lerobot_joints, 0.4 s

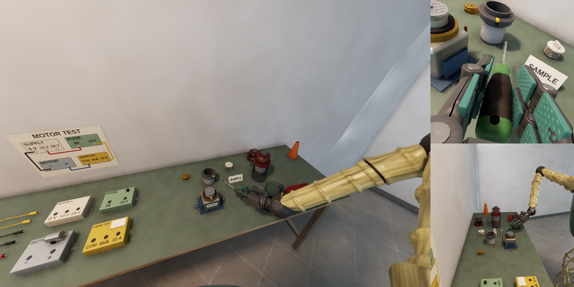R joints 115 52 22 132 -36 40 130, 641 -180 961, 73 53 -44, 59 -81 0, 32. Torso joints 752. Base. Camera 138 -7 1619, 83 -5 -55, -6 -100 0
{"j1.pos": 115.5, "j2.pos": 51.5, "j3.pos": 22.0, "j4.pos": 132.1, "j5.pos": -35.9, "j6.pos": 40.4, "j7.pos": 130.0, "grip.pos": 28, "t1.pos": 751.5, "forward.pos": 0.0, "left.pos": 0.0, "turn_left.pos": 0.0}

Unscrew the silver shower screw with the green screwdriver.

{"j1.pos": 132.2, "j2.pos": 41.7, "j3.pos": 15.9, "j4.pos": 132.7, "j5.pos": -21.6, "j6.pos": 21.5, "j7.pos": 128.0, "grip.pos": 0, "t1.pos": 751.8, "forward.pos": -0.1, "left.pos": 0.0, "turn_left.pos": 0.0}
